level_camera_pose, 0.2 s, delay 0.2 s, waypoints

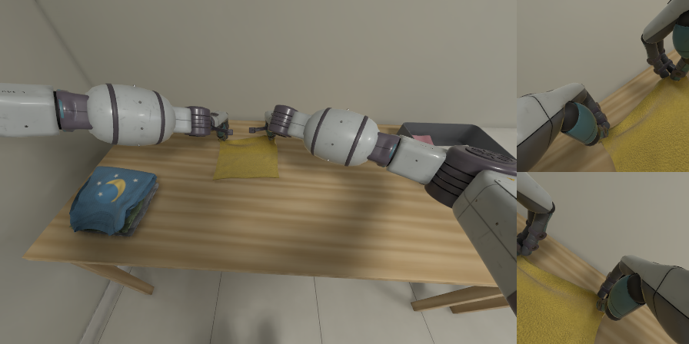R 54 533 679, 1 97 26, -4 -26 97, 0, tips 23 50 152, 28 72 155, 6 67 153. L -151 533 674, 1 97 25, -12 25 -96, 0, tips 21 -51 153, 30 -63 154, 6 -62 155. Base. Head 0 49. Camera 1396, 0 75 66, 100 0 0
R513633420501597526496474597000t500500500i500500500m500500500 L462633419501597525488525404000t500500500i500500500m500500500 B500500500 E500500

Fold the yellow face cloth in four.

R513628415501593537495464593000t502524490i500480492m500493497 L461628413501593536489536407000t504474488i499517492m501511493 E497500
